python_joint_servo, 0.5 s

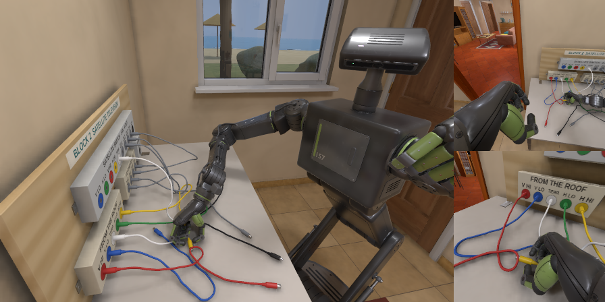R joints 55 46 -74 106 32 -52 92, 534 -111 -2, 10 48 -87, 98 -21 0, 9, tips 17 30 107, 17 65 108, 6 43 74, -10 40 66, -21 39 60. L joints 130 82 -73 124 114 -85 71, 321 237 410, 6 -58 -82, -100 -10 0, 10, tips 17 -29 107, 18 -65 108, 6 -44 74, -10 -40 66, -21 -39 60. Torso joints 376. Base. Camera 693 367 574, -45 -77 -45, -87 49 3
right.servo_j([0.966, 0.797, -1.296, 1.849, 0.554, -0.914, 1.612])
right.gripper.move(0.009)
right.move_thumb(0.017, 0.030, 0.107)
right.move_index(0.017, 0.065, 0.108)
right.move_middle(0.006, 0.043, 0.074)
right.move_ring(-0.010, 0.040, 0.066)
right.move_little(-0.021, 0.039, 0.060)
left.servo_j([2.276, 1.423, -1.271, 2.156, 1.990, -1.481, 1.239])
left.gripper.move(0.010)
left.move_thumb(0.017, -0.029, 0.107)
left.move_index(0.018, -0.065, 0.108)
left.move_middle(0.006, -0.044, 0.074)
left.move_ring(-0.010, -0.040, 0.066)
left.move_little(-0.021, -0.039, 0.060)
torso.move(0.376)
base.move(0.000, 0.000, 0.000)

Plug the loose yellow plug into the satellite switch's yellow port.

right.servo_j([0.962, 0.797, -1.298, 1.847, 0.554, -0.910, 1.614])
right.gripper.move(0.002)
right.move_thumb(0.017, 0.035, 0.107)
right.move_index(0.017, 0.060, 0.108)
left.move_thumb(0.017, -0.030, 0.107)
left.move_index(0.018, -0.064, 0.108)
left.move_ring(-0.010, -0.040, 0.065)
left.move_little(-0.021, -0.039, 0.059)
